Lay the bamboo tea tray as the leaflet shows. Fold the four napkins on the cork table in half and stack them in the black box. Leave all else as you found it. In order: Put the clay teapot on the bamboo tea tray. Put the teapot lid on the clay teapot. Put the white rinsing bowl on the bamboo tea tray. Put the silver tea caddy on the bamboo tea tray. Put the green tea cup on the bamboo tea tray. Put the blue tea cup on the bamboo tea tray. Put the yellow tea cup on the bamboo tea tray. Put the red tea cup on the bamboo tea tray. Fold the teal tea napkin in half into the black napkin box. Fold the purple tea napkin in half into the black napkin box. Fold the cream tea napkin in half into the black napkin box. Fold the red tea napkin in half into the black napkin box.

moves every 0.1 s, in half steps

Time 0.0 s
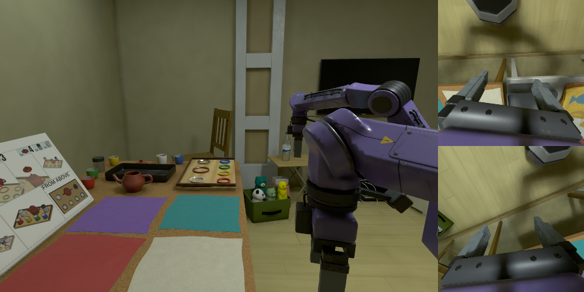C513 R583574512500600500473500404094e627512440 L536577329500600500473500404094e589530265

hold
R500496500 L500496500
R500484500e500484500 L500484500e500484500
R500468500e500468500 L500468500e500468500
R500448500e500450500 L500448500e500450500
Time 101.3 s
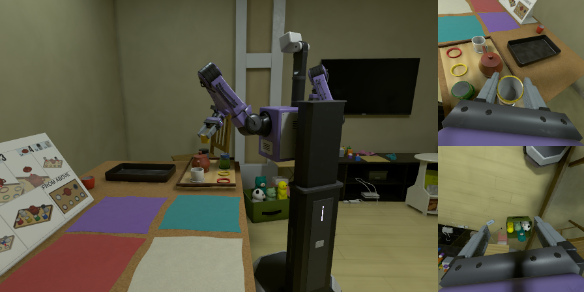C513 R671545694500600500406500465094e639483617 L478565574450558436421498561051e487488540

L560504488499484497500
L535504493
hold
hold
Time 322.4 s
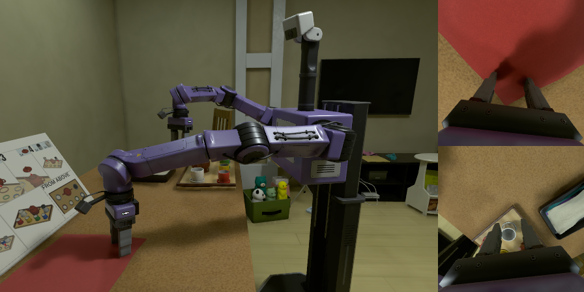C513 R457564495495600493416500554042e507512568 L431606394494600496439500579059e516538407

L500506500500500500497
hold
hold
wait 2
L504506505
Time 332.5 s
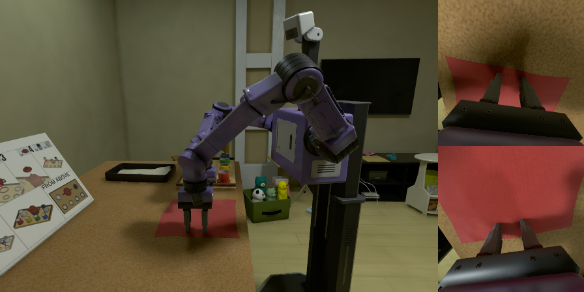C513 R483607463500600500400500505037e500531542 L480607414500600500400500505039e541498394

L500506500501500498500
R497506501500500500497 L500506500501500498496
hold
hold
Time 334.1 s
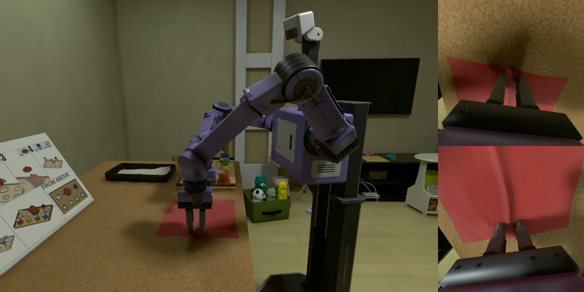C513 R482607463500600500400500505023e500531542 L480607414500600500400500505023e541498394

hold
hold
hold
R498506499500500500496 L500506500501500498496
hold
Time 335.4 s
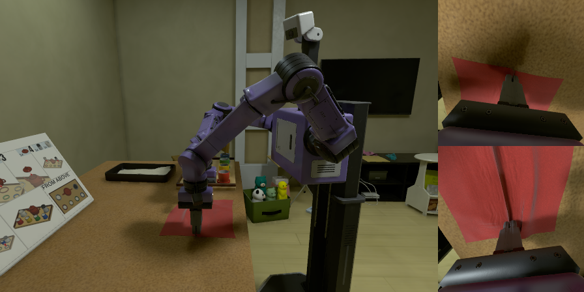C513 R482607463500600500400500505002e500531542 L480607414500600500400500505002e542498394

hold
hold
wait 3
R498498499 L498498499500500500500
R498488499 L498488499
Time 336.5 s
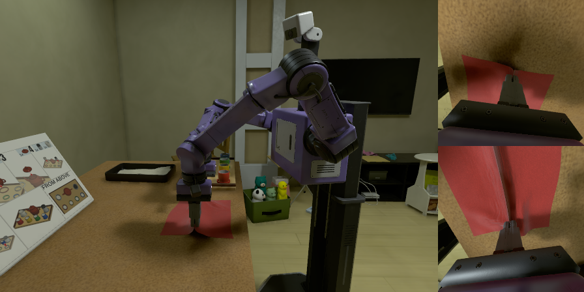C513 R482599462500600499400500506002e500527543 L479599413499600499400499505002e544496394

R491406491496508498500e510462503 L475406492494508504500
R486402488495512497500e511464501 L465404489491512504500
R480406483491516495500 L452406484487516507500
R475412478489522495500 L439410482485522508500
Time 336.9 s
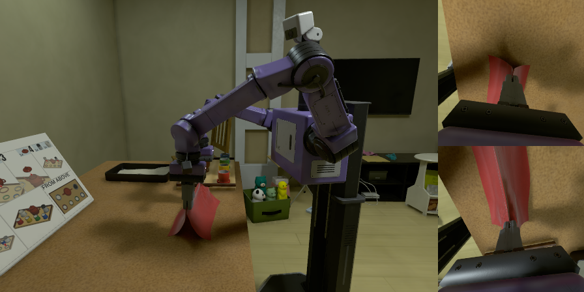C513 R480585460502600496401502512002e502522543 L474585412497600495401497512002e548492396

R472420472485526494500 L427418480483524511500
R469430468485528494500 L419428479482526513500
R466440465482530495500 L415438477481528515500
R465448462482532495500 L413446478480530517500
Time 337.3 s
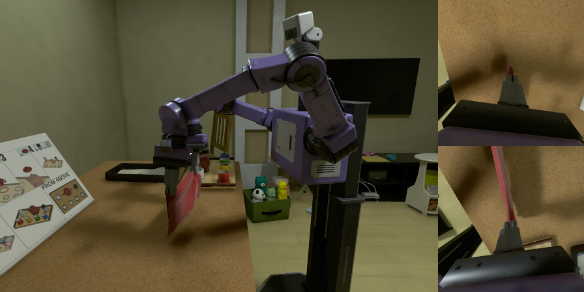C513 R475574455503599487404506526002e503518541 L462573408489599487404493526002e546492399

R464458461481532497500 L413456478481530519500
R462464460481532497500 L412464479481528519500
R460470459480532499500 L412470479483528520500
R460474459480534499500 L411474481483528520500e470524505
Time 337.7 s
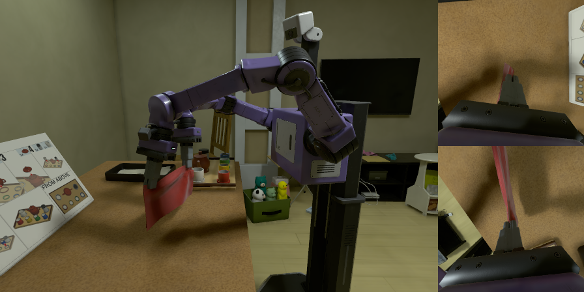C513 R469568449502597477410511541002e504518538 L448568405477595480410487541002e541494402

R461480458479534501500 L413476482485528521500
R459482457479534501500 L413478485486528522500
R459484457480534503500 L416482484486526522500
R458486454480534503500 L415484486488526523500
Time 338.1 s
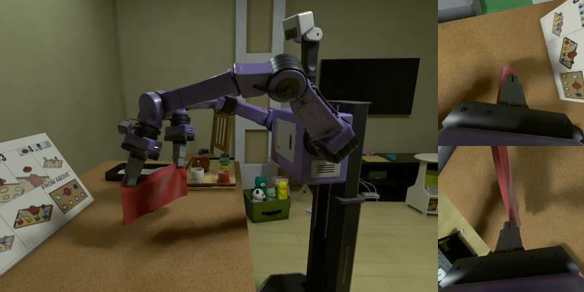C513 R463565443497594467418516555002e505518535 L435565403464591478418481555002e536498402

R458488454482534504500 L417486487488526523500
R457488453482534504500 L417486487488526523500
R457490453482534504500 L419488488490526524500
R457490453482534504500 L421488488492524525500
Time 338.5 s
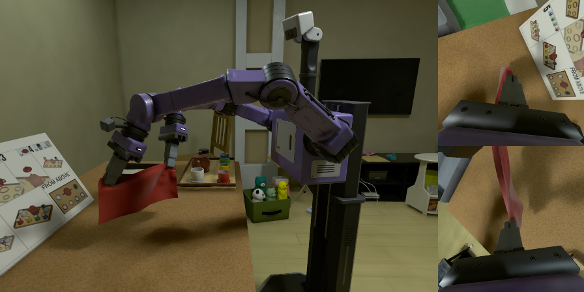C513 R456563435488591460429521567002e506519530 L422563401451585479429476566002e532502403

R455492452481534506500 L422488489492524525500
R458492451481534506500 L422488489492524525500
R457492453483534507500 L424490490494524524500
R458492454485532508500 L428492492495522522500
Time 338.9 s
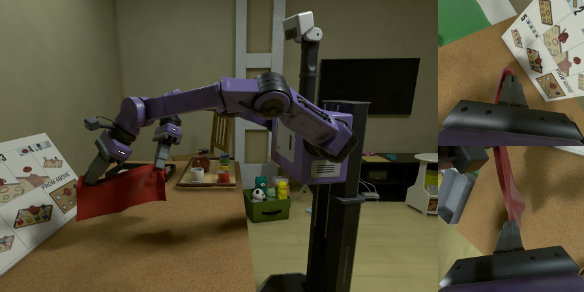C513 R450562428478587455441526577002e508521523 L411561400439578483441471576002e528508403

R460494459486528509500 L436494494496520521500
R466496465487524507500 L447496493497516519500
R475496474491518504500 L460496495499512515500
R483498480494514504500 L471496496498508513500
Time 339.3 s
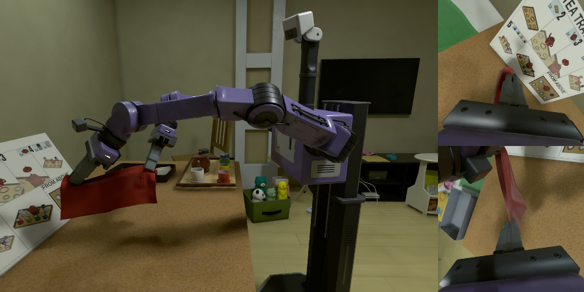C513 R444561423470583453450529582002e511523516 L403560399431572488451467581002e525514403

R492498489
hold
hold
hold
R502500501
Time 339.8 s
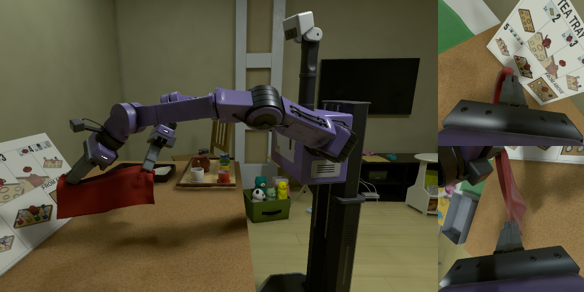C513 R443561422468582453453529583002e512524514 L401560399430570489453466582002e524515403

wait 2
B500500499
B500500493
B500500481
R501500503 L498500504 B500500466
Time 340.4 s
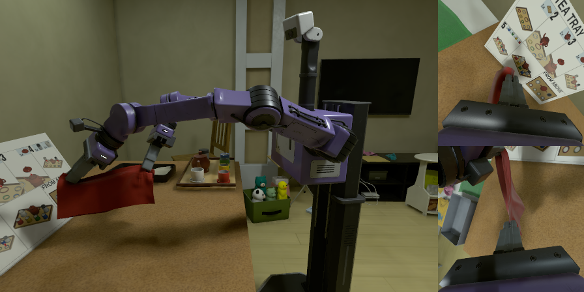C513 R442561424467582454454529584002e513524515 L400560402429570490455466582002e522515404

R499500506 L496500507 B500500452
B500500441
R501500507 L496500507500500500500 B500500432
R502500505500500500500 B500500425
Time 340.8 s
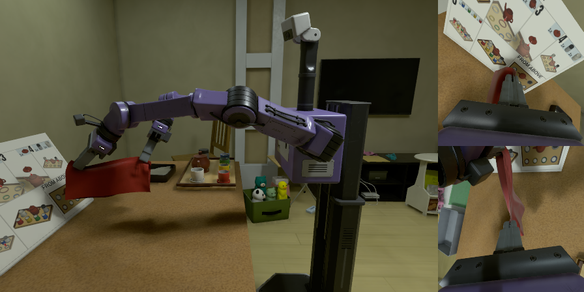C513 R433561450460582459468529590002e517524528 L387560434429570501468466588002e509516417

B500500421
L500500504 B500500419
B500500420
B500500424
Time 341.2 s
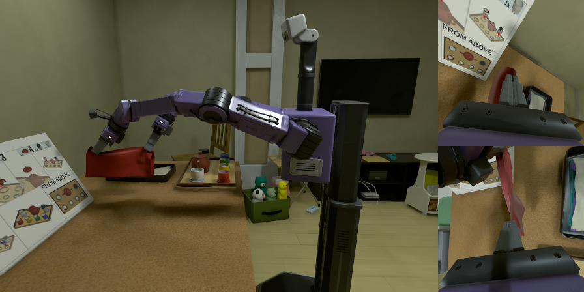C513 R427561487452582469489529595002e527524545 L379560483431570517489466593002e494516438

B500500431
L501498498 B500500440
B500500451
R503502495 L500498496 B500500464
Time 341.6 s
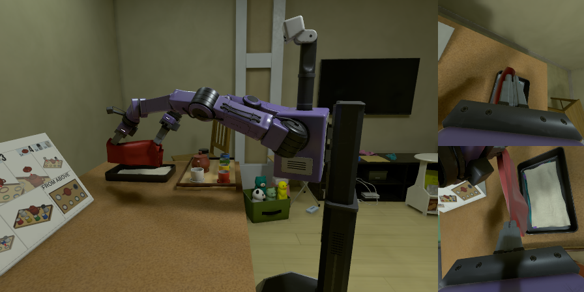C513 R428561517447582478506530595002e537524556 L381560521435570529505466594002e486516457

B500500478
L499500493
R501500494 L497500492
R501500494
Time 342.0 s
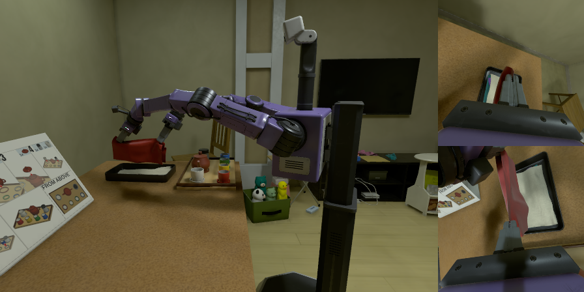C513 R429561523446582480510529595002e539524558 L382560529436570532509466594002e484516461

L499500497
hold
hold
hold
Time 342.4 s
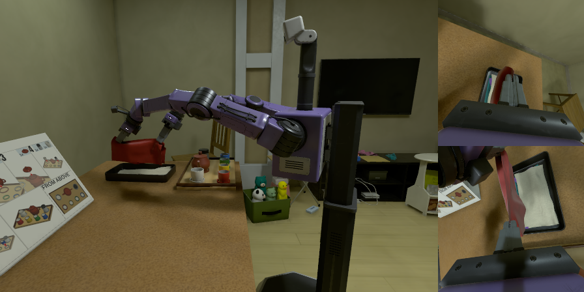C513 R429561523446582480510529595002e539524558 L382560528436570532509466594002e484516461

hold
R500500500500500500500 L500500500500500500500
hold
hold
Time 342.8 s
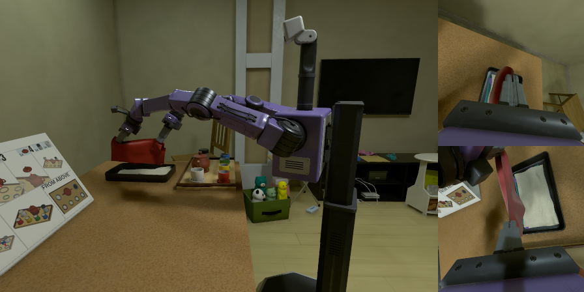C513 R429561523446582480510530595002e539525557 L382560528436570532509466594002e484516461

hold
hold
hold
hold
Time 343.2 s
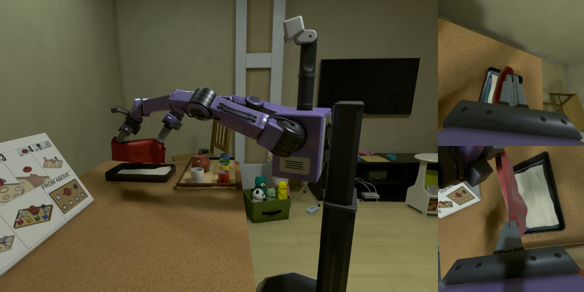C513 R429561523446582480510530595002e539525557 L382560528436570532509466594002e484516461

hold
hold
hold
hold
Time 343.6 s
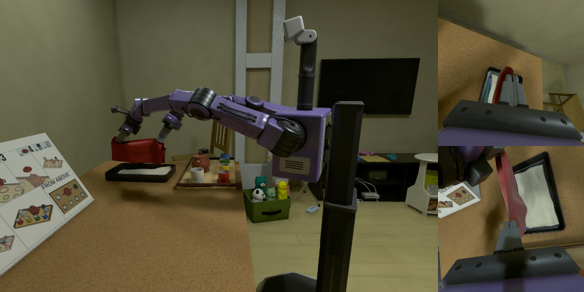C513 R429561523446582480510530595002e539525557 L382560528436570532509466594002e484516461

hold
hold
hold
hold
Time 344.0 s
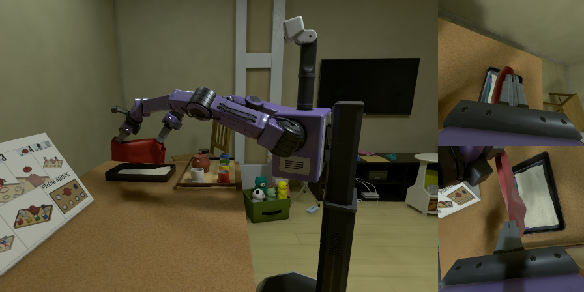C513 R429561523446582480510530595002e539525557 L382560528436570532509466594002e484516461

hold
hold
hold
hold
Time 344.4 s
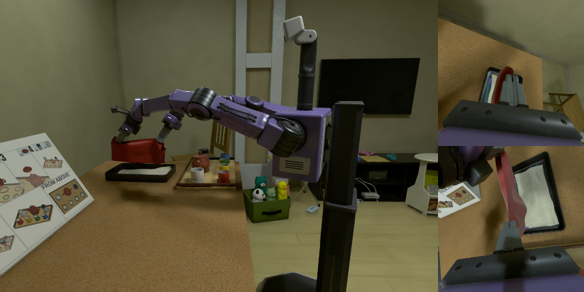C513 R429561523446582480510530595002e539525557 L382560528436570532509466594002e484516461

hold
R500502496499500502500 L499502497
R499504493496500503500 L498506495
R496510487493500505500 L494512490
R494514481490500506500 L491518486498500499500
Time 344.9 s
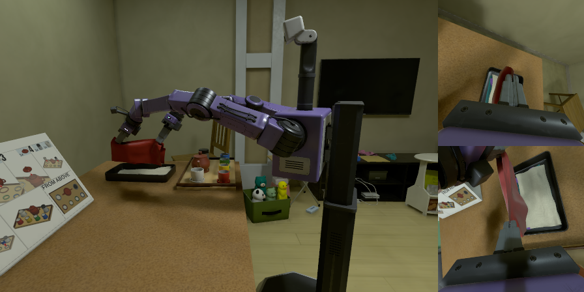C513 R429562521445581478510532594002e539525558 L381561527436570532509466594002e484516460

R491522478489502508500 L489528486
R491530478489504508500 L489538483496502498500
R495540479494504508500 L492548485496502498500
R498546486 L495554488
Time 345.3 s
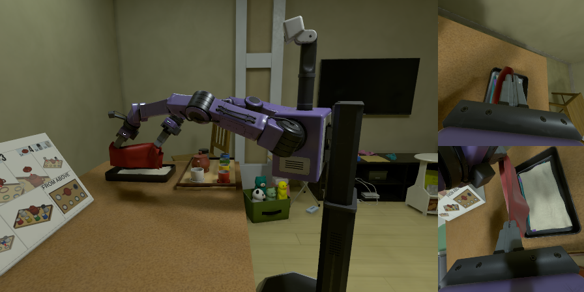C513 R427566518441577476510537592002e539526560 L380566525437571531510468594002e483519460

R501550498 L500552500497500501500
R503548511 L502550514
R507544526 L503546529501498503500
R508540538499498497500 L503540538504498505500
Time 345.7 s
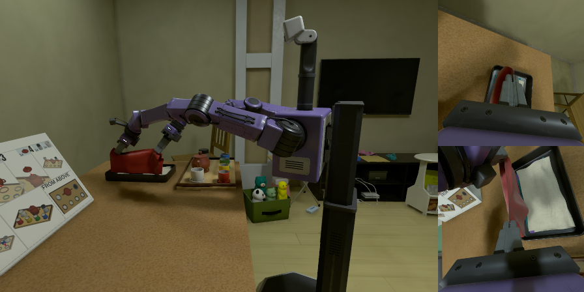C513 R427573520440576476510537592002e538527562 L380574527437571531510468594002e482521461

R509538543500496496500 L505536543506498505500
R510538546502496492500 L506536546505498507500
R510538546502496492500 L504536545505496507500
R510538546502496492500 L504536545505496507500
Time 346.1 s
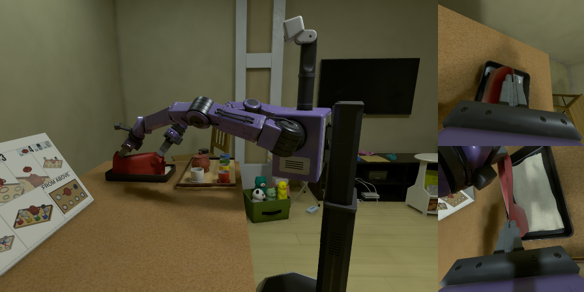C513 R428578527443578475510537592002e539529567 L381579533434568532510466593002e483523466

R508540545502498492500 L504536545505496507500
R509542543504498493500 L504536545505496507500
R509544540 L503538542505496507500
R509542540505498496500 L502540539505498507500
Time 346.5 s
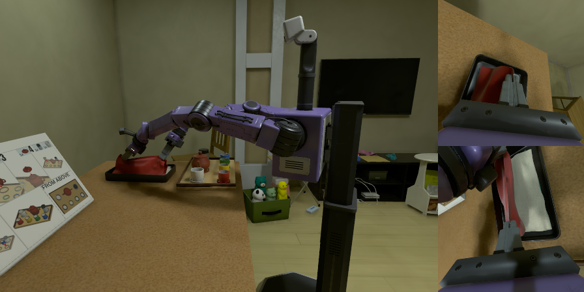C513 R429584533446580476510535593002e539531570 L381585540432565533510464593002e483527472

R508542538 L503536538
R508538533502498496500 L503534533504498505500
R507530526 L502524526505498503500
R506522519 L502518519
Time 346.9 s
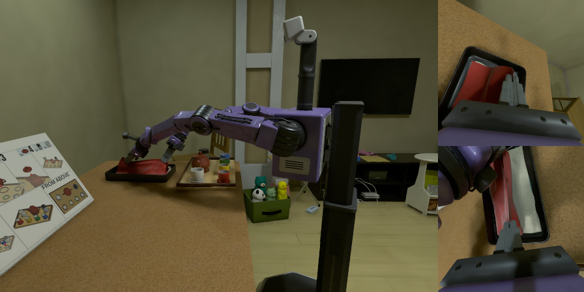C513 R429590538447581476510534593002e539534573 L382589545430563534510462592002e484531476

R505514512 L499510511
hold
hold
hold
hold
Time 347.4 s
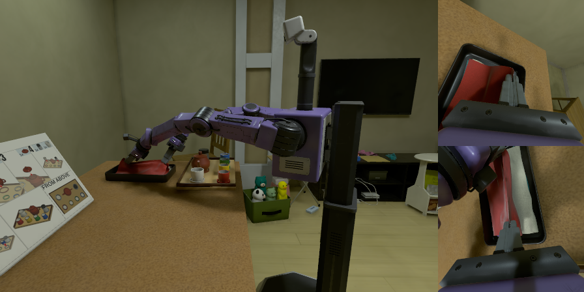C513 R429591540447581476510534593002e539534574 L382591546430563534510461592002e484533477

R505502503 L500500504502498501500
R505504507 L500500509
R504504513503498499500 L500502513
R505504516 L501502516504498502500
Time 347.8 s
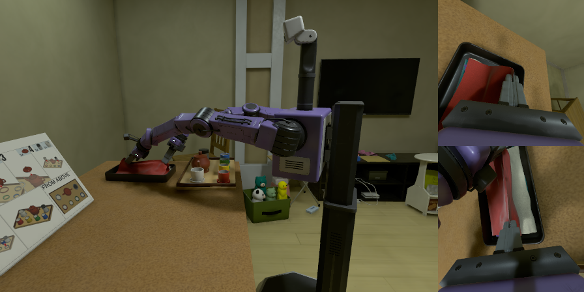C513 R429591541447581476510534593002e539534575 L382590547430563535510461591002e485534478

R505504516 L501504516
R506504514503500499500 L500504513
hold
hold
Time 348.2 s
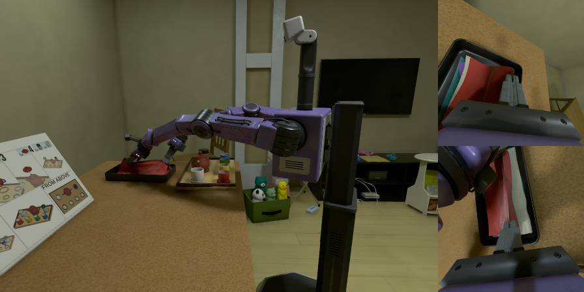C513 R430591543447582477510533594002e540534576 L383591549430562535510459591002e485535480

R504502502 L499500502
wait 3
R504498493498498499500 L498496495
R503494486496498500500 L497492487498500499500
R501486476493498501500 L496486478496500500500
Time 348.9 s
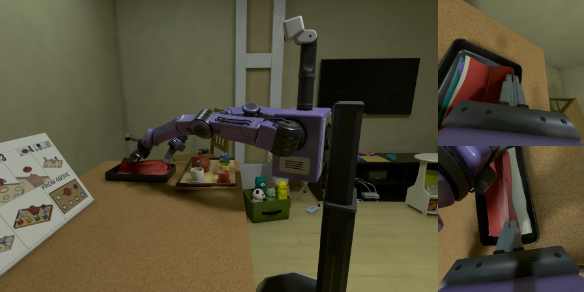C513 R430591543447581476510534594002e540534576 L382591549430562535510460591002e485535479

R501480467488498501500 L496480469494500499500
R500474460486500502500 L494476463494500499500
R500472457484500501500 L494474459492500498500
R500470457481500502500 L495472461493502496500
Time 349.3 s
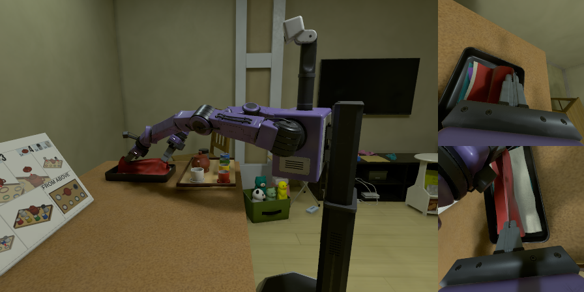C513 R429588538446579471510540591002e539534575 L382588544430564533510463592002e484531476

R499470459481498502500 L495472461493500496500
R499470462480498503500 L496474464493500496500
R499472463480500503500 L495472466492500498500
R500472464480500503500 L497472467492500498500
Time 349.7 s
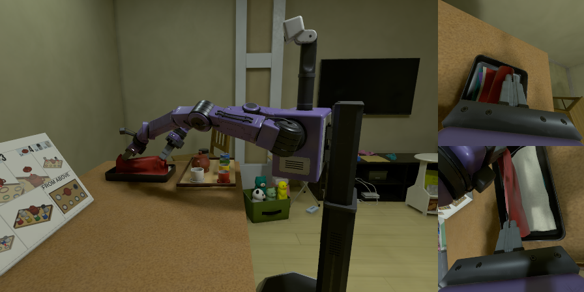C513 R429583532445575464509549587002e539534575 L381584539432566531510466594002e484527472

R500470464480500503500 L496472469492502498500
R500468464482500504500e501504507 L495470466492500498500
R499466463482500504500 L494470468490500497500
R499464463482500504500 L495466466490500497500
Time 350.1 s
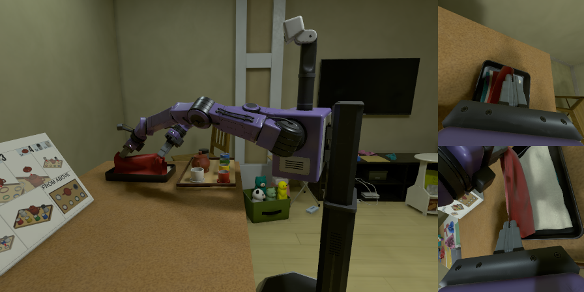C513 R428579527443570457509557582002e539534575 L381579534433568529510470595002e483523469

R500462464480500503500 L496464469491500495500
R499462466480500503500 L498462470493502496500
R500462469483500503500 L497464471493500496500
R501468476487500503500 L497468476495500497500
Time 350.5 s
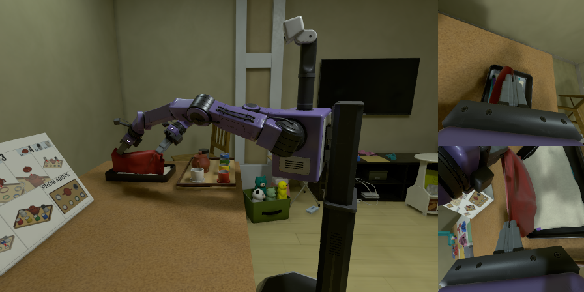C513 R427573522442565451508565576002e539534575 L380574529434571526510474596002e483521466

R501474480490500502500 L497476483
L498484490498500499500
L498492495498500499500
hold
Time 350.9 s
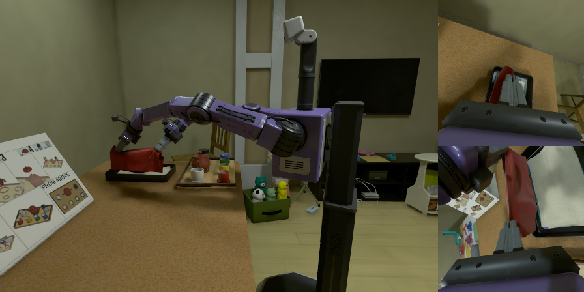C513 R427570520441562448508568573002e539534574 L380571527435572525510475596002e483520465

R504498497
L500500500
hold
hold
